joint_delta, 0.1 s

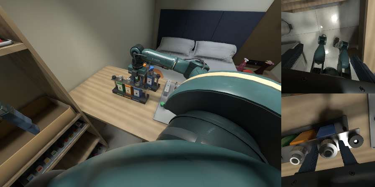R joints 53 65 -47 95 -103 99 96, 452 -398 147, -1 1 -100, -95 -31 0, 47. L joints 155 26 -132 120 -39 67 -119, 334 112 331, 0 0 -100, 0 -100 0, 110. Torso joints 415. Base. Head -45 45. Camera 87 -58 545, 50 -50 -71, -71 -71 0

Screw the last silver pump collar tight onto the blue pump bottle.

R509504486502503495231500 B500500500 E501500
